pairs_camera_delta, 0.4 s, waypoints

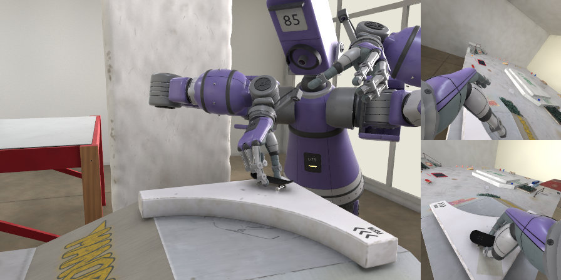R 129 80 750, 30 95 -11, -69 13 -72, 17, tips 15 24 124, 15 70 125, 6 43 68, -10 41 60. L 219 -99 618, -79 58 -22, -36 -14 92, 96, tips 15 12 123, 21 -106 124, 4 -106 125, -13 -107 122. Camera 366, 0 -98 -19

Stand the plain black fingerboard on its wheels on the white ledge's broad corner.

R: position x=+0 y=+0 z=+0 grip=+4 thumb thumb_x=+0 thumb_y=-3 thumb_z=+0 index index_x=+0 index_y=+3 index_z=+0 middle middle_x=+0 middle_y=+0 middle_z=+0 ring ring_x=+0 ring_y=+0 ring_z=+0 | L: position x=+0 y=+0 z=+0
